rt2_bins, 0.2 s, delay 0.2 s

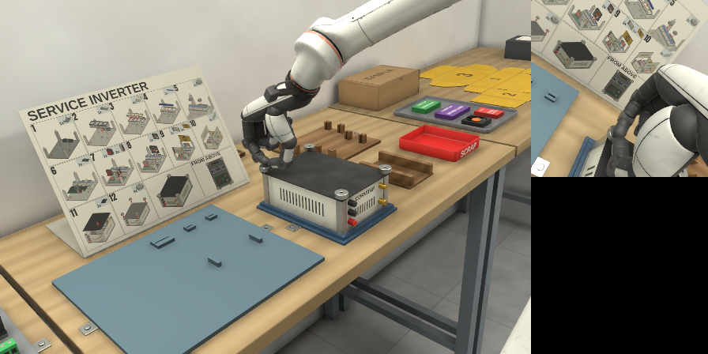R 696 23 85, 4 0 -100, 99 -14 4, 0, tips 21 51 154, 28 67 152, 9 62 98, -14 58 87, -30 56 79. Base. Camera 59 753 512, 60 -68 -42, -77 -64 -7

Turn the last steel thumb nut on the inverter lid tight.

0 128 128 128 128 128 128 255 127 120 133 127 134 132 128 128 126 128 128 127 127 129 127 128 128 128
